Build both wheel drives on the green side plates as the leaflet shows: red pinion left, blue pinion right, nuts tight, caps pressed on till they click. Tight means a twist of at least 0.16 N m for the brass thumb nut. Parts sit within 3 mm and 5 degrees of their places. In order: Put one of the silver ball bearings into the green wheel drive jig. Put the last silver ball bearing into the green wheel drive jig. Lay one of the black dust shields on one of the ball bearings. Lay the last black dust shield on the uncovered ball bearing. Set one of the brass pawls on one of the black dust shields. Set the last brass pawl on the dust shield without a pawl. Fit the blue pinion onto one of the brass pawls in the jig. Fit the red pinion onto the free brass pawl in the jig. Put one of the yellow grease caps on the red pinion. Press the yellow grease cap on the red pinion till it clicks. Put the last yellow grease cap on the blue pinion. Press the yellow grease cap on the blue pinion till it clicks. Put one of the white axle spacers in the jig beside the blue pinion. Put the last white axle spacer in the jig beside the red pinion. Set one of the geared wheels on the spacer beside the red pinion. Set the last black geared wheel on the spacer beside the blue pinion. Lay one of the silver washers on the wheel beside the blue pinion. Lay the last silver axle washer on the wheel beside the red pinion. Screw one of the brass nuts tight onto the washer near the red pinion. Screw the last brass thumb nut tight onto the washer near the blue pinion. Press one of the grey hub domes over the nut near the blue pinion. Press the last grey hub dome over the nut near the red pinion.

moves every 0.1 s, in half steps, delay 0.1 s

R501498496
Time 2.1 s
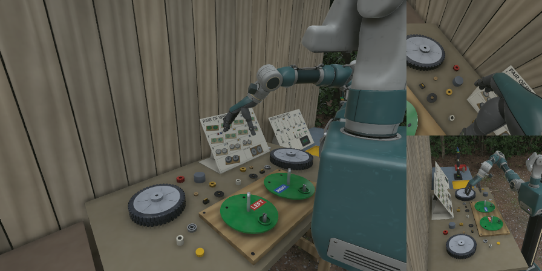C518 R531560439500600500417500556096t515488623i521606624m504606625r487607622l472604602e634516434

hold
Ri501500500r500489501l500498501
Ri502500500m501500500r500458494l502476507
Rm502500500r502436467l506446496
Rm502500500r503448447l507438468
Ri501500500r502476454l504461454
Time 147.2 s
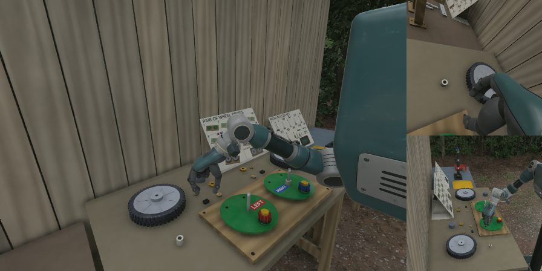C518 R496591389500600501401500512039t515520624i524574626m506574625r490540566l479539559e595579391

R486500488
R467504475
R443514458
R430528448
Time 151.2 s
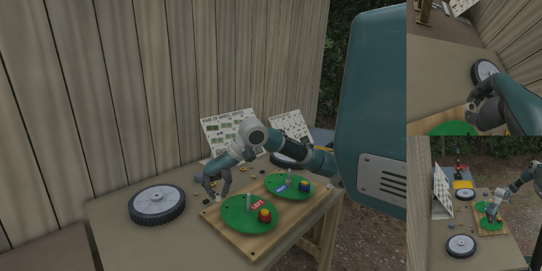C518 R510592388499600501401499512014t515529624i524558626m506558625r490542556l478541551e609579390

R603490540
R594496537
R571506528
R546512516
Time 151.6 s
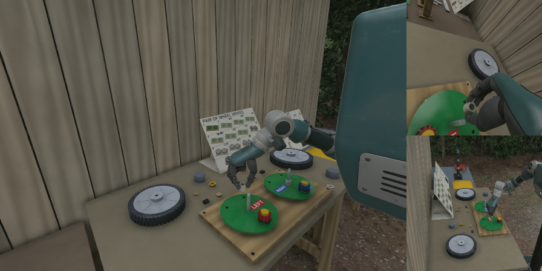C518 R529591396499600501401499512014t515529624i524558626m506558625r490542556l478542551e630572392

R522512505
hold
hold
hold
R498506498
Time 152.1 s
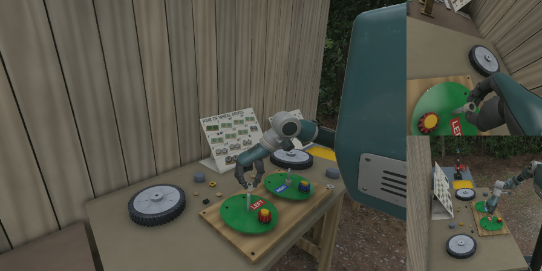C518 R532593397500600501401500512014t515529624i524558626m506558625r490542556l478542551e634571391

R499512496
R499514494
R499510494
R499510496
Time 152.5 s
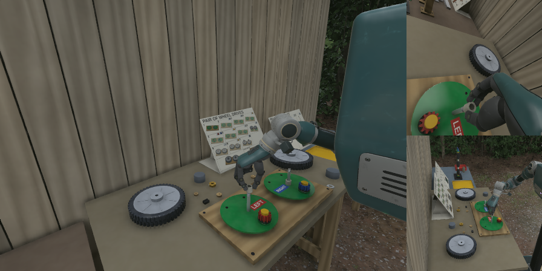C518 R531594397500600501401500512014t515529624i524558626m506558625r490542556l478542551e634571391

R498512498
hold
hold
hold
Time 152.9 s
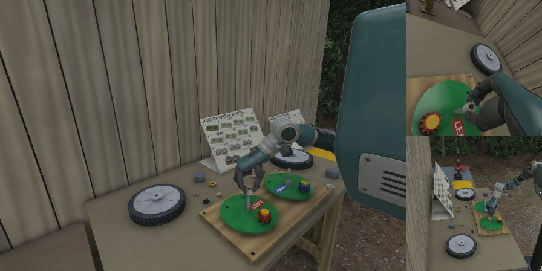C518 R531597396500600500401500512014t515529624i524558626m506558625r490542556l478542551e634572390

R501512496
R503528496
R503546496
R503556496
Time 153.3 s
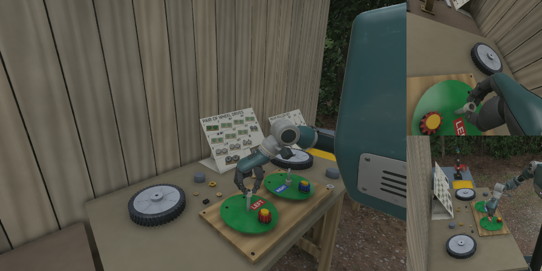C518 R531600397500600501401500512014t515530624i524558626m506559625r490542556l478542551e635572388

R503558496
R503550494
R503536494
R503524496
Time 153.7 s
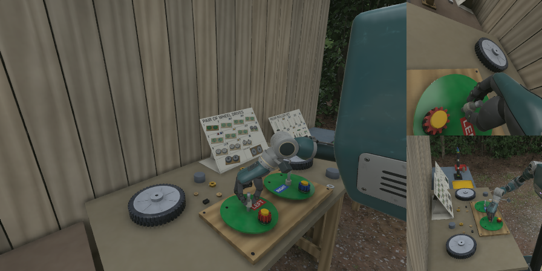C518 R531610397500600501401499512014t514530624i524558626m506559625r490542556l478542551e637574385

hold
Rt504514496i498488496r499501500
hold
hold
R501504494t502507498i498494498m500497499
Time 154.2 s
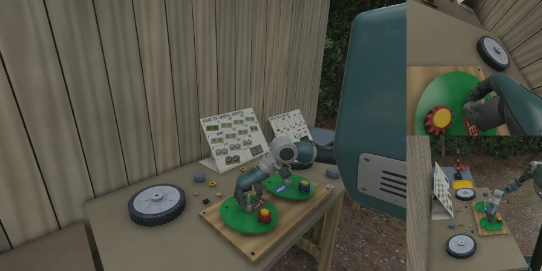C518 R531612397499600501401499512013t515530624i525558626m506559625r490543556l478542551e637574384

R501506494t499500500i499500500m500500501r501499500
Rt500499500i499501500m500501500
R503502496t500498500i500502500m500502500
Rt501498500i500502500m500502499
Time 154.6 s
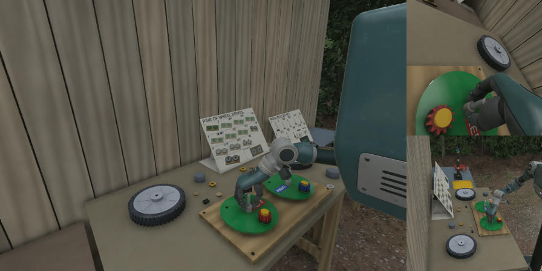C518 R531613396500600501401499512017t514529624i524560626m506561626r490542556l478542551e637574384

R500496498t500497500i500502499m500502499
R498480498t500493500i500512499m500508499r499500503l501498502
R496458501t500488500i500515499m500515499r500499504l500498505
R488430511t501484500i500518500m500518500r500497505l500499504
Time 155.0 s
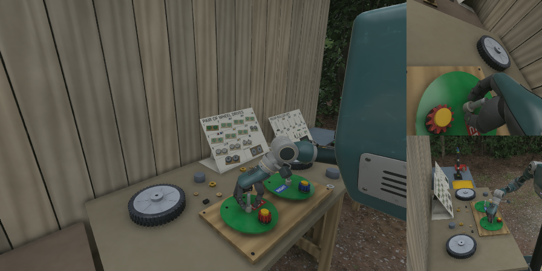C518 R531611396500600500401500512028t514524624i524567626m506567625r490542558l479541552e637574384

R479414521t501482500i499517500m500517500r500499506l500499506
R459410535t500488500m500511500
R441420546t500495500r500501503l501499504
R424438556r500500502
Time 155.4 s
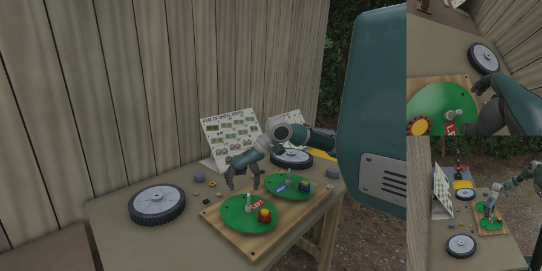C518 R524593403500600501401500512066t515506625i523587626m506587625r490540564l478539558e626572395

R413456559
R404474553
R398488549
R393502542
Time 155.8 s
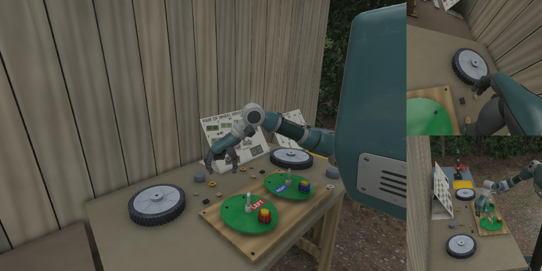C518 R508587413500600500401500511066t515506625i523587626m506587625r490540565l479539559e610571401

R392510538
R389520529
R390526521
R389532513
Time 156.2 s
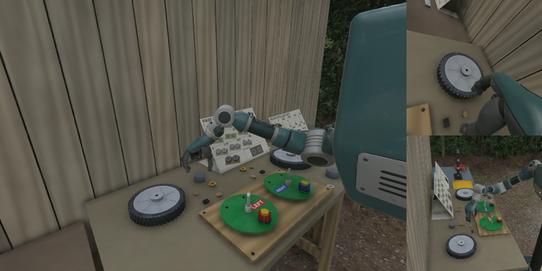C518 R487589421501600500401501511066t515506625i523587626m506587625r490540566l479539559e589568403

R390536507
R391540499
R394544492
R399548486
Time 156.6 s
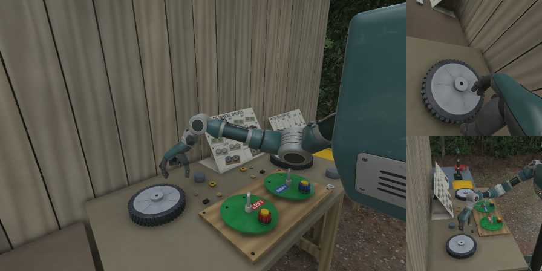C518 R464596422501600500401501511066t515506625i523587626m506587625r490540566l479539559e569564400

R408550479
R432544481e433464477
R457534486e457468490
R482518496502502502500e480480497
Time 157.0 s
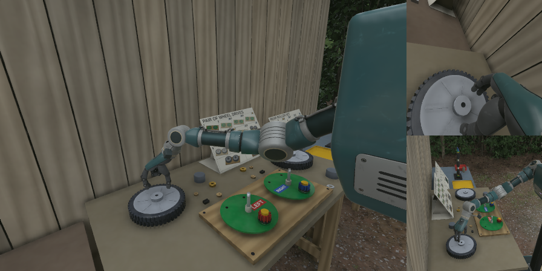C518 R447605419501600500401501511066t515506625i523587626m506587625r490540566l479539559e550555393

R497508495
hold
hold
hold
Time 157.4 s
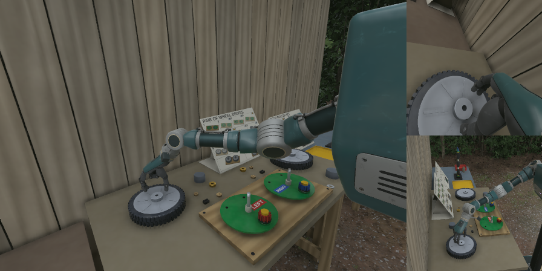C518 R446606419500600500401500512066t515506625i523587626m506587625r490540566l479539559e550555393

R501514496t500504500i500496500m500495500e496496499
R501530494e494494499
R501536494t500504500i500496500m500495500e492494499
R501528496t500504500i500496500m500495500e492494497
